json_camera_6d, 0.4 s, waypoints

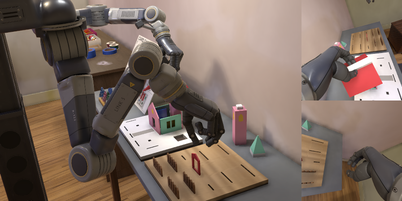R 122 92 821, 9 92 39, 99 -5 -11, 14, tips 15 32 124, 24 61 125, 6 62 125, -10 41 66, -22 39 60. L 59 -99 1300, -12 97 21, -67 -23 70, 16, tips 16 -31 124, 24 -62 125, 7 -62 126, -10 -43 56, -22 -42 51. Base. Camera 635, -9 -92 -39
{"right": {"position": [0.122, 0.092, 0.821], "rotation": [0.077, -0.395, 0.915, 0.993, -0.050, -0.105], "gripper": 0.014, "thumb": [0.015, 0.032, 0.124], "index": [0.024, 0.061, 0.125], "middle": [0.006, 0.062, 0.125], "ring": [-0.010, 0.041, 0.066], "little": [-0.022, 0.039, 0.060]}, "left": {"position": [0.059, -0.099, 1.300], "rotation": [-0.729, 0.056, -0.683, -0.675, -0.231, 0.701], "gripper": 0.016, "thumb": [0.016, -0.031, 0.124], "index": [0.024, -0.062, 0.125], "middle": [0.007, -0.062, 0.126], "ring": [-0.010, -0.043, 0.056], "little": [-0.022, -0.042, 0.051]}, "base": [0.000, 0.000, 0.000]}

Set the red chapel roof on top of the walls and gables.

{"right": {"position": [0.122, 0.092, 0.821], "rotation": [0.077, -0.396, 0.915, 0.993, -0.050, -0.105], "gripper": 0.014, "thumb": [0.015, 0.033, 0.125], "index": [0.024, 0.061, 0.125], "middle": [0.006, 0.061, 0.125], "ring": [-0.010, 0.041, 0.065], "little": [-0.021, 0.039, 0.060]}, "left": {"position": [0.047, -0.073, 1.304], "rotation": [-0.889, -0.025, -0.457, -0.426, -0.317, 0.847], "gripper": 0.001, "thumb": [0.017, -0.040, 0.121], "index": [0.023, -0.057, 0.123], "middle": [0.007, -0.058, 0.124], "ring": [-0.010, -0.043, 0.055], "little": [-0.021, -0.042, 0.051]}, "base": [0.000, 0.000, 0.000]}
